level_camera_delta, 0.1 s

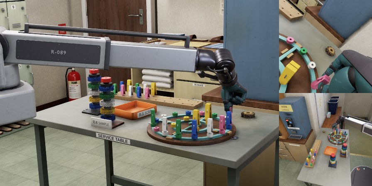R 314 470 1581, -3 100 -1, 55 3 84, 0, tips 15 37 121, 16 62 122, 7 33 70, -8 29 64, -17 31 57. Base. Camera 542, -1 24 97, 100 3 0

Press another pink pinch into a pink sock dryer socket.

R500502500500500500501t500499500i500501500m500500500r499500500l501500500 B500500500
